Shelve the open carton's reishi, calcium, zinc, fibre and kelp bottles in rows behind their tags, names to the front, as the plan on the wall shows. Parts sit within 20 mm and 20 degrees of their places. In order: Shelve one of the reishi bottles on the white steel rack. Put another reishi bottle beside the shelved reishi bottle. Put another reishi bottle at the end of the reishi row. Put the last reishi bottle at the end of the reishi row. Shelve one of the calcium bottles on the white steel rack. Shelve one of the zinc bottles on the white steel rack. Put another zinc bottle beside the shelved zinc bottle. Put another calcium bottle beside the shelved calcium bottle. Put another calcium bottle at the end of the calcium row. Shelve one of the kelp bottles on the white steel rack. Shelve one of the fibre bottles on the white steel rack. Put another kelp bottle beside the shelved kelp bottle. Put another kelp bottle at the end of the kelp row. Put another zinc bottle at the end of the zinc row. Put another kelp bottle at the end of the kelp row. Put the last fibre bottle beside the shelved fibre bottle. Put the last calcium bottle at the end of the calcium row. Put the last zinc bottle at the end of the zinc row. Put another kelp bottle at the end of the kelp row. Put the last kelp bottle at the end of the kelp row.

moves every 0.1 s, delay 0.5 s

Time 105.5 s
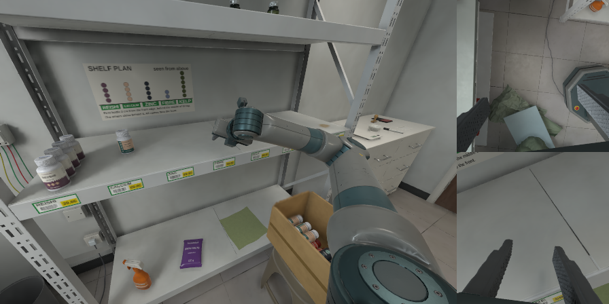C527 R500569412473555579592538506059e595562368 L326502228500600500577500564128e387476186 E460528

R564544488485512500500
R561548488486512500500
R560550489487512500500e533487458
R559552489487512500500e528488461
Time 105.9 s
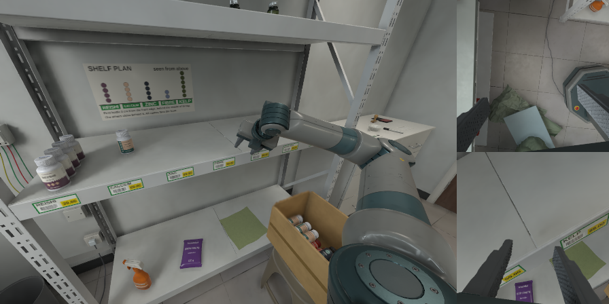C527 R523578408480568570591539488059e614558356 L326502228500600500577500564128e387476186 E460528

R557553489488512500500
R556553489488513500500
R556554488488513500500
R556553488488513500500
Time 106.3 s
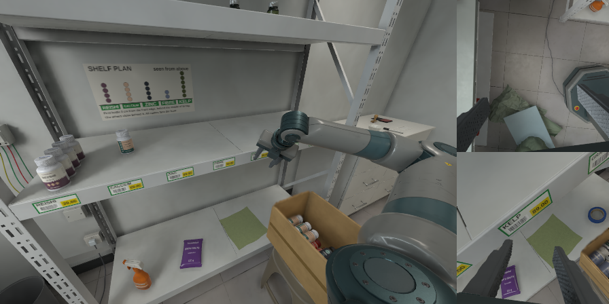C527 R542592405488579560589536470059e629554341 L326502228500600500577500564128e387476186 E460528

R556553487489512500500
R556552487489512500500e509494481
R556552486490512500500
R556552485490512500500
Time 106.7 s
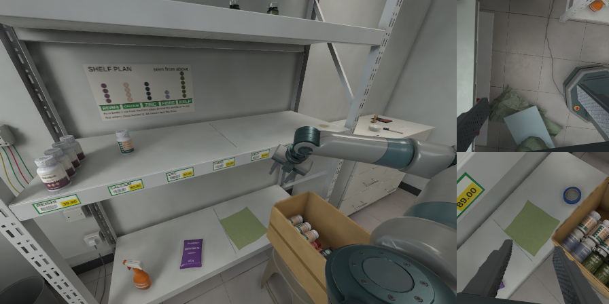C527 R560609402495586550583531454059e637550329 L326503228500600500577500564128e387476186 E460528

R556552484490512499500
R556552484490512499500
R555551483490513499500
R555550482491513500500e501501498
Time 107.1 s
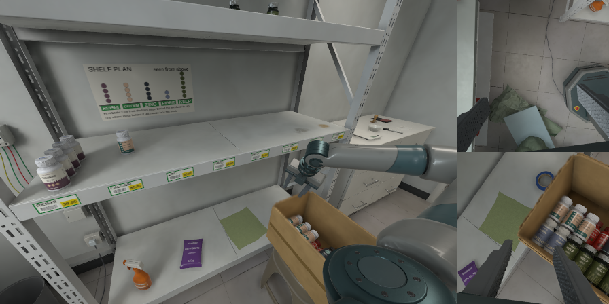C527 R578627399501592539576525440059e641546321 L326503228500600500577500564128e387476186 E460528

R555550482492513500500e499504502
R555550481492512499500e500505502
R555549481492512499500
R553547480492512499500
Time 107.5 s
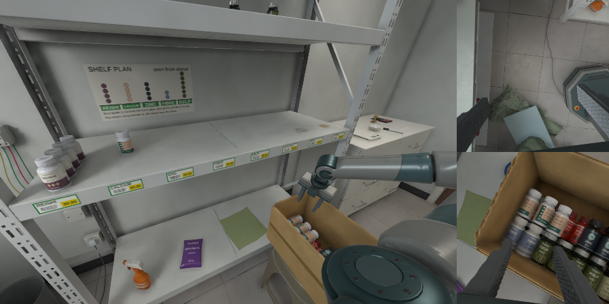C527 R595644394506596528568517428059e643545317 L326503228500600500577500564128e387476186 E460528

R551544481493512499500
R545539482494510499500
R537532485496508499500
R527523489497506499500
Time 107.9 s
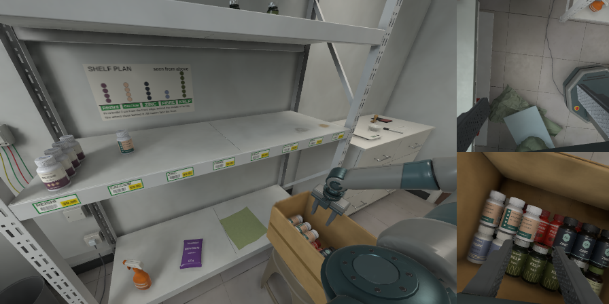C527 R612660389509598518557510418059e643545317 L326502228500600500577500564128e387476186 E460528

R516513493
hold
R503501498500501499500
R501499499
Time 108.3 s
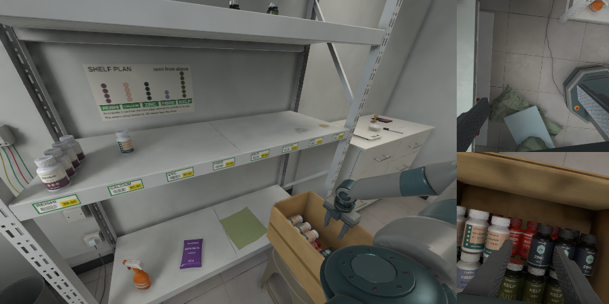C527 R628674383511599509546503411059e642547320 L326503228500600500577500564128e387476186 E460528

hold
hold
R500508499500500500482
R501519499
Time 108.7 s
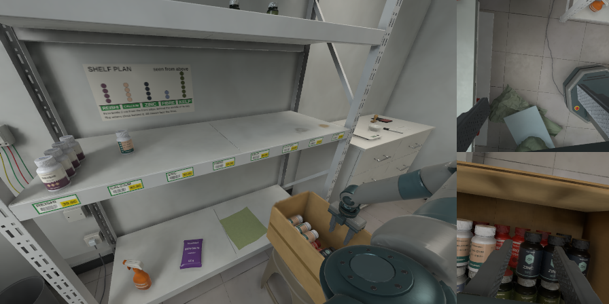C527 R633679381512599506543500410059e641549322 L326503228500600500577500564128e387476186 E460528

R502533500
R502543500
R503546501
R503545500
R504539500
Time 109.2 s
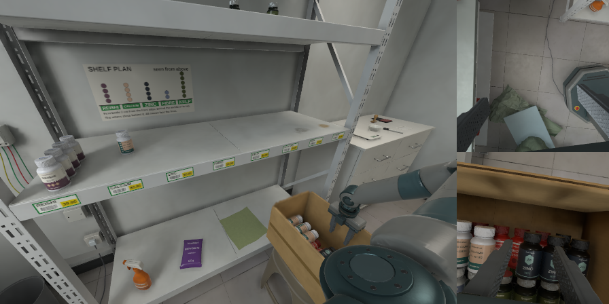C527 R633679381513599506542500409054e640549323 L326503228500600500577500564128e387476186 E460528

R504532500
R504527501
R503523501
R503520501
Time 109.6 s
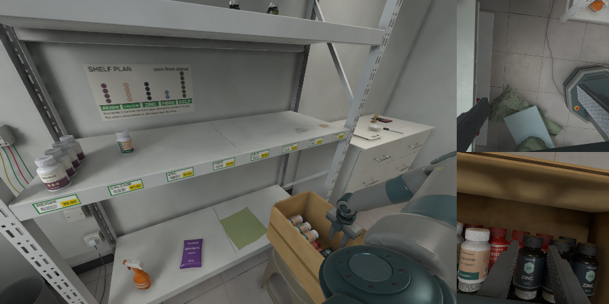C527 R634692381512599506542500409041e636554331 L326503228500600500577500564128e387476186 E460528

R503517501
R502511501
hold
hold
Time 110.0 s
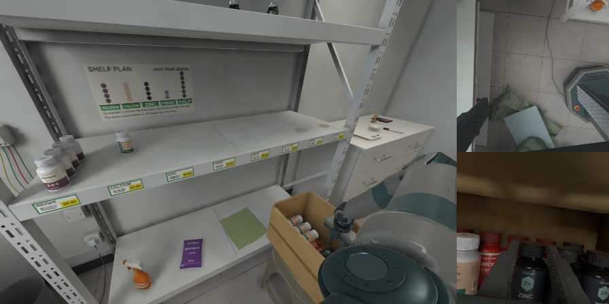C527 R635703381513599506542500409041e631561338 L326503228500600500577500564128e387476186 E460528

hold
R500499499
R500499499500500500460
R500499499500500500460
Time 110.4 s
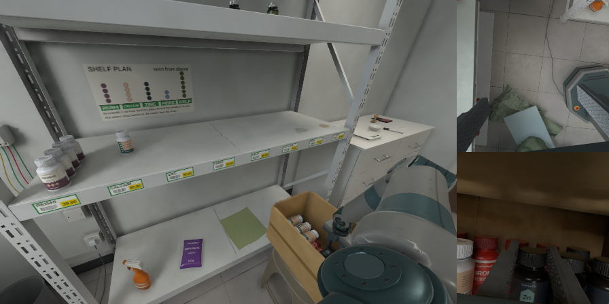C527 R636709382512599506542500409041e627565342 L326503228500600500577500564128e387476186 E460528

R500499499500500500462
hold
R500498499
R500496499
R500491499
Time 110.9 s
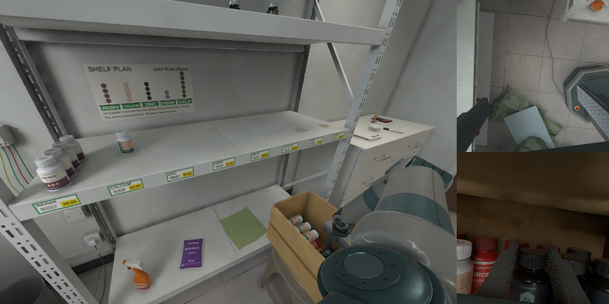C527 R636710382513599506542500409038e627566343 L326503228500600500577500564128e387476186 E460528

R500484499
R499476499
R499470499
R499468499
R499470499
R500477499
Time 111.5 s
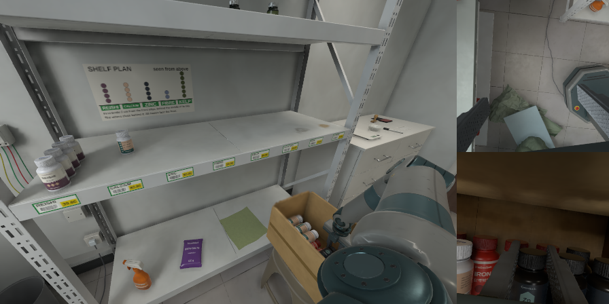C527 R636709382513599506542500409038e627565342 L326503228500600500577500564128e387476186 E460528

R500485500
hold
hold
R500498499
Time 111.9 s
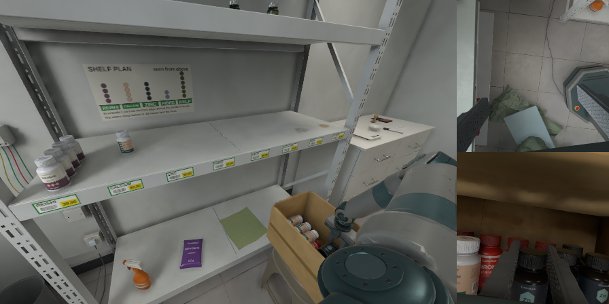C527 R636700382513599506542500409038e631560338 L326503228500600500577500564128e387476186 E460528

hold
hold
hold
hold
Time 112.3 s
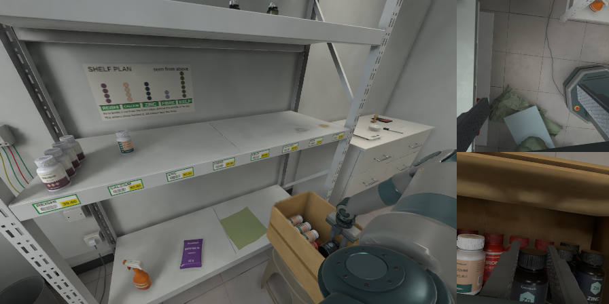C527 R636696382513599506542500409038e634557334 L326503228500600500577500564128e387476186 E460528

R498499498
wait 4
R494490502501498500500e505498493
R487480506501497500500
R478468512502494500500
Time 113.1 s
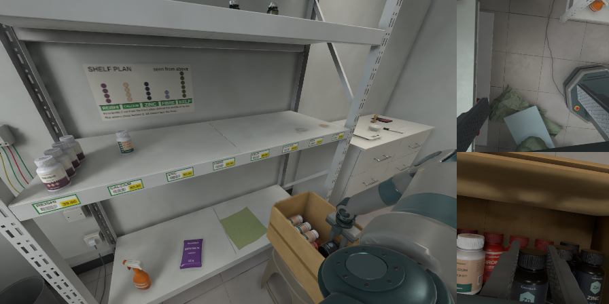C527 R635696382513599506542500409038e634557334 L326503228500600500577500564128e387476186 E460528

R470459516503493500500
R464450519505491500500
R459444521506489500500
R456441522507488499500e510486481
R454439522508488499500e510490481
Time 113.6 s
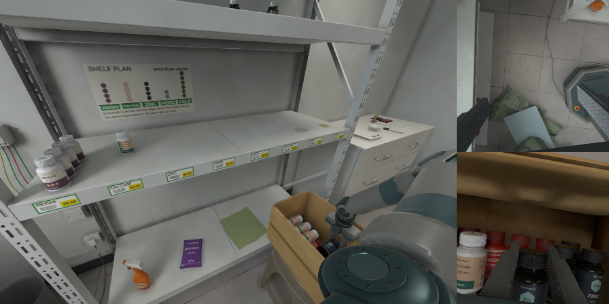C527 R634694382513599506544500410038e635556333 L326502228500600500577500564128e387476186 E460528

R453439521509488499500
R453439520510488500500
R452439519510488499500
R451439517510488499500
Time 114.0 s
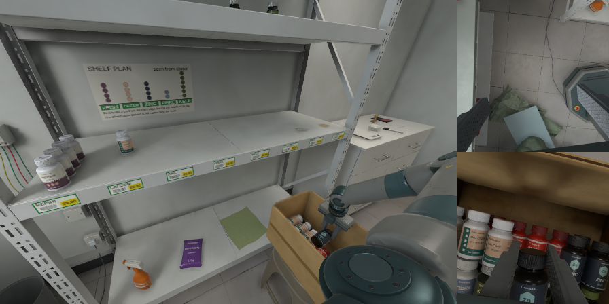C527 R624680388512599512552504414038e638551327 L326502228500600500577500564128e387476186 E460528

R450439516511489499500e502499496
R451439515511489499500e501502499
R450439514511489499500
R450438514512488499500
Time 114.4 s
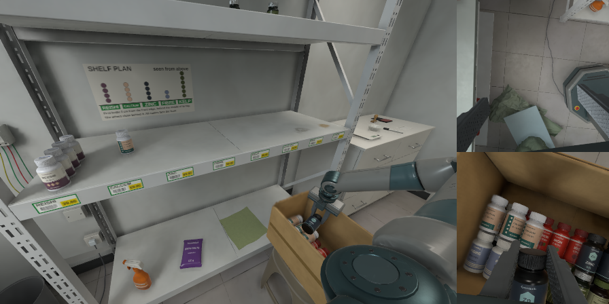C527 R609661395511597522563510423038e641548322 L326502228500600500577500564128e387476186 E460528

R449439512512488499500
R449438511513488499500
R449438510513488499500e492507515
R449438510513488500500e490510518
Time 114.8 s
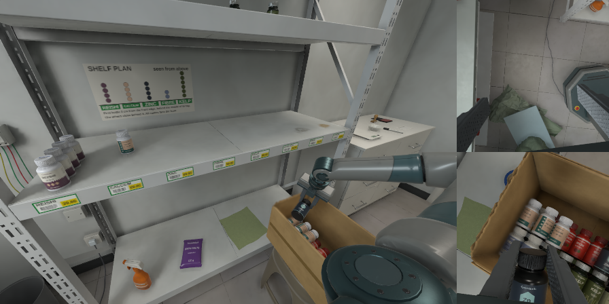C527 R594643401509593534572518433038e642547320 L326502228500600500577500564128e387476186 E460528

R449438510513488500500
R449437509513488499500
R449437508514489499500
R448437508514489499500
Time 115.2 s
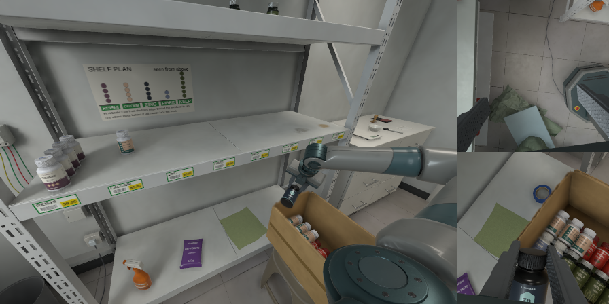C527 R578624405505588547580524445038e641548323 L326503228500600500577500564128e387476186 E460528

R447438508514489499500
R446438508514488499500
R445439508515488499500
R444441508516489499500
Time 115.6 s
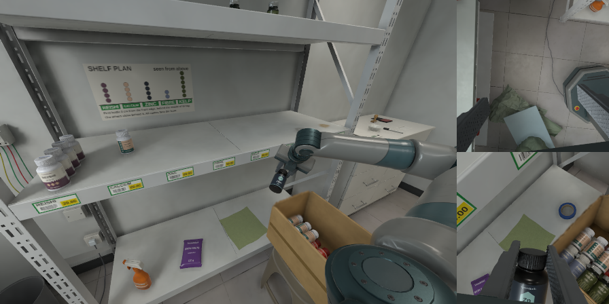C527 R562604409499581559587530460038e637550329 L326502228500600500577500564128e387476186 E460528

R441443508517489499500
R438446508518489499500e452508543
R435450509519489498500e448505543 Le499499499
R432455510520490498500e445505542
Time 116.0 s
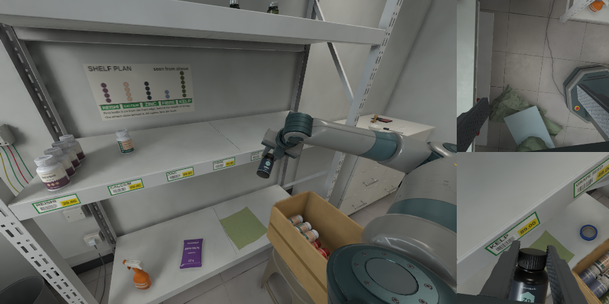C527 R545585411492571570591534476038e630554340 L326502228500600500577500564128e387476186 E460528

R429463512520490498500e442506539
R426469513521491497500
R425475514521491497500
R424479514522491497500
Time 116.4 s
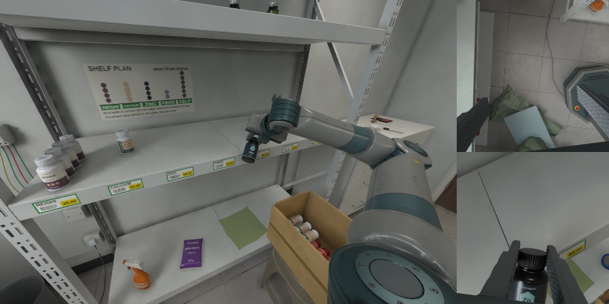C527 R527567414484558580593535493038e617557353 L326502228500600500577500564128e387476186 E460528

R424482514522492497500
R423485514522492496500
R423488513522492496500
R422490513522492496500
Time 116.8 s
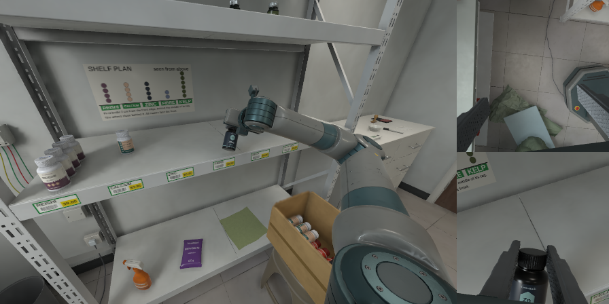C527 R505555418476541588594532511038e599559366 L326502228500600500577500564128e387476185 E460528

R423493513522493496500
R424497513521493495500
R427505515520493496500e450515505
R433512516518494496500e454518502
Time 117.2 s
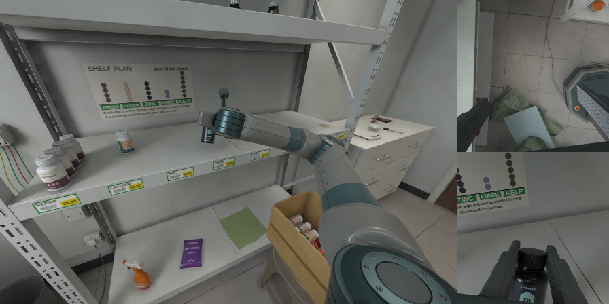C527 R481549423470522593594524525038e580563374 L326502228500600500577500564128e388476185 E460528

R446521516514495497500e464519500
R461527515510496497500
R477527513506498498500
R489523510
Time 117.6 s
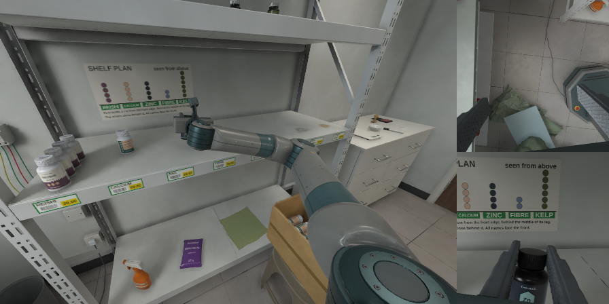C527 R457547428463502593592512536038e562568378 L326502228500600500577500564128e388476185 E460528

R496516506
hold
hold
hold
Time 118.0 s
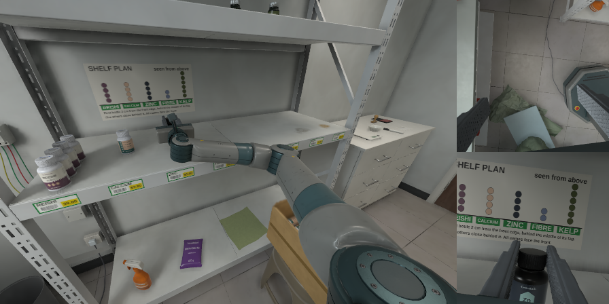C527 R438552433458488590591502542038e550573378 L326503228500600500577500564128e388476185 E460528

hold
hold
hold
R502498500
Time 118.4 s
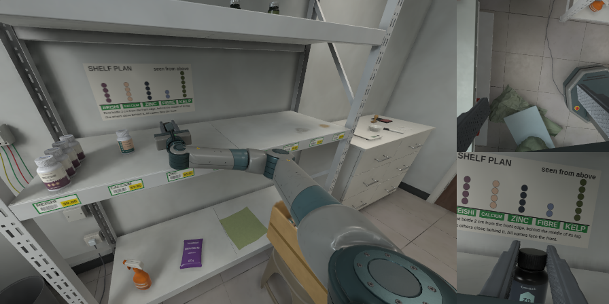C527 R434558436457486589590500543038e548577378 L326503228500600500577500564128e388476185 E460528

R503498500
hold
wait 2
R501499500
hold
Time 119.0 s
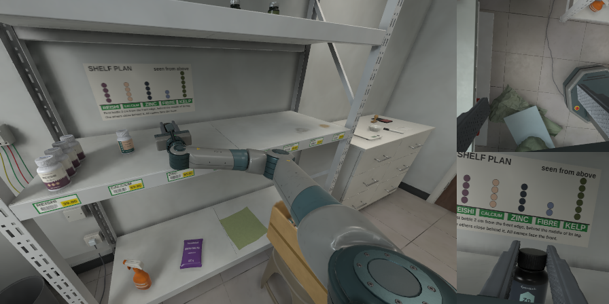C527 R434558436457486589590500543038e548577378 L326503228500600500577500564128e388476185 E460528

hold
hold
R501499499500500500513
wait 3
R503497495
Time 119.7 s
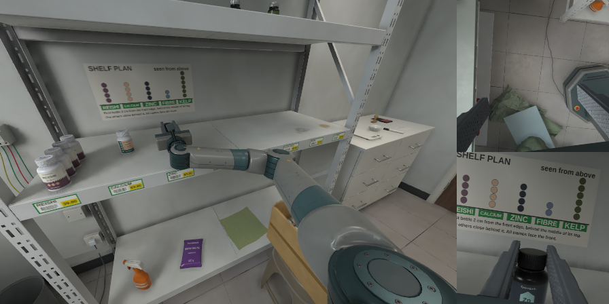C527 R435558436457486589590500543038e548577378 L326503228500600500577500564128e388476185 E460528

R507493487
R514488477
R522485470499500501500
R533486468495502501500
R546490471491503502500
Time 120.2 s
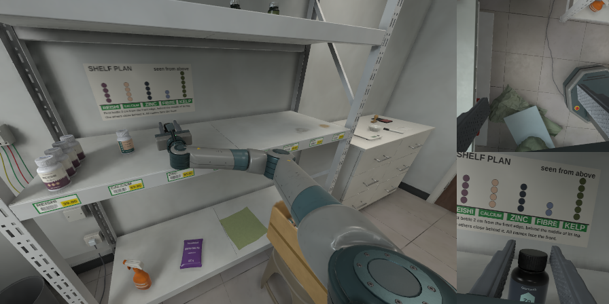C527 R435558436457486589590500543051e548577378 L326503228500600500577500564128e388476185 E460528

R559496477486505503500
R569503484483507503500
R575509490480508504500e550485494
R578514494479509504500e552485491
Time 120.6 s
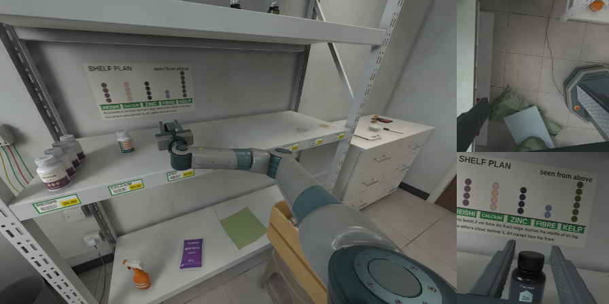C527 R438556431457486589590500543051e551576378 L326503228500600500577500564128e388476185 E460528

R579516497478510504500
R579517498478510504500
R579518498477511503508
R579519497478511503500
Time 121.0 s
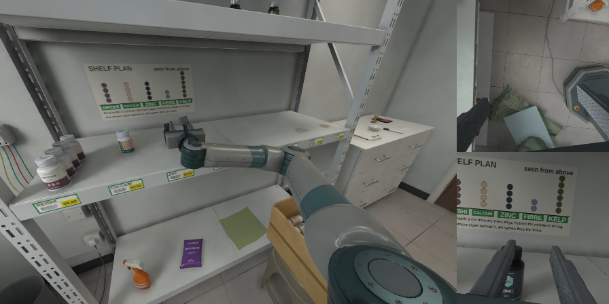C527 R454554423461496592592507539051e562574377 L326503228500600500577500564128e388476185 E460528

R578519495478511503500
R578520493478511504500
R577521491478511504500
R577522488478512503500
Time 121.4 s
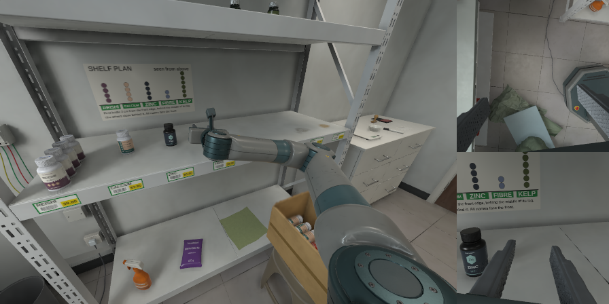C527 R478559422470516594594519527051e579569374 L326503228500600500577500564128e388476185 E460528

R575524485479512503500
R573526483480512503500
R571530481481512503500
R569535480482512502500
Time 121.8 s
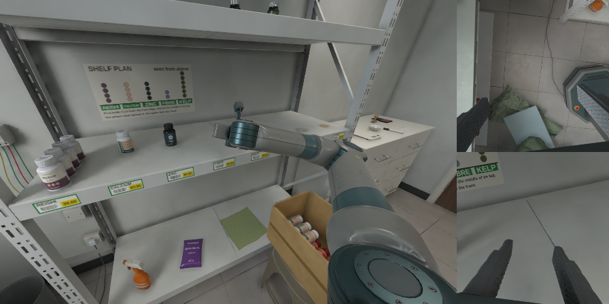C527 R502565421479537591596527511059e597564367 L326503228500600500577500564128e387476185 E460528

R566541480482512502500
R562546480483512502500
R559550481484512502500e532487459
R556552481485513501500
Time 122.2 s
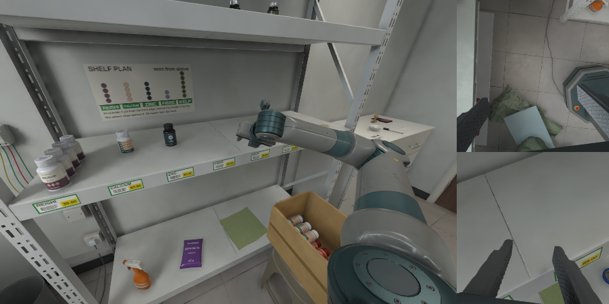C527 R526573417488556582595531492059e615559355 L326503228500600500577500564128e387476185 E460528

R555554481485513501500
R553555480486513501500
R553555479486512501500
R552555479486512501500
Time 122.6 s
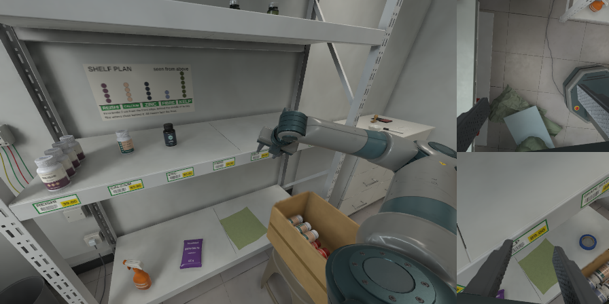C527 R546585411497571571592530474059e629554341 L326503228500600500577500564128e387476186 E460528

R552555478486512501500
R552555478487512501500e510492479
R552554477487512501500
R552553476488512501500
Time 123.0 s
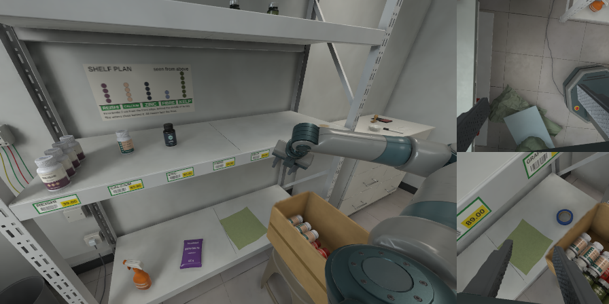C527 R564602406504581558586526457059e637550329 L326503228500600500577500564128e387476186 E460528

R552553475488513501500
R552553475488513501500
R552552474488513501500e502498494
R552552473488512501500e501500497
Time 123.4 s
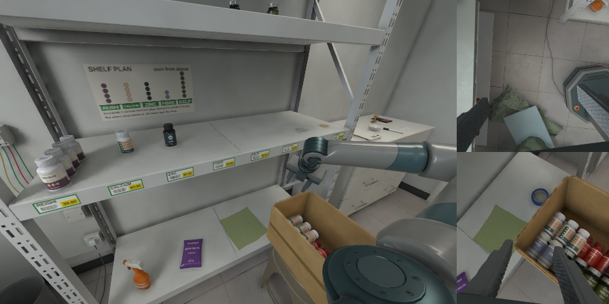C527 R580620400510589545580520443059e641545321 L326503228500600500577500564128e387476186 E460528

R552551473489512501500e501502498
R551550472489512501500e500502501
R551550471490513500500e499504504
R551549471490513500500e497505508
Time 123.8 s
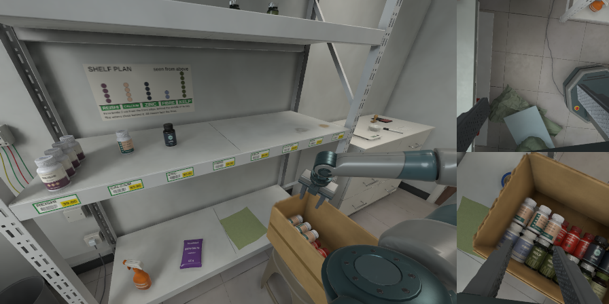C527 R596637393514594531571512431059e643543316 L326502228500600500577500564128e387476186 E460528

R549547471491512500500e497508509
R546544472492511500500
R539538475493510500500
R533531479494508500500
